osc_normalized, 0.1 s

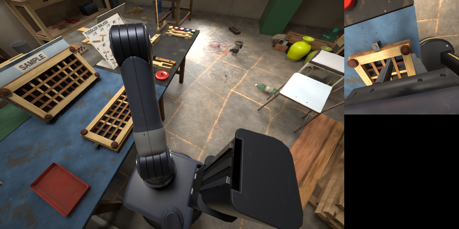R 325 -447 120, 0 0 -100, -100 -1 0, 50. Base. Head -70 56. Camera -35 86 664, 19 -53 -83, -94 -34 0

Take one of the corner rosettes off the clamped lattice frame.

[0.000, 0.000, 0.000, 0.000, 0.000, 0.000, 0.10, 0.039, 0.029, -0.026, 0.000, 0.000]
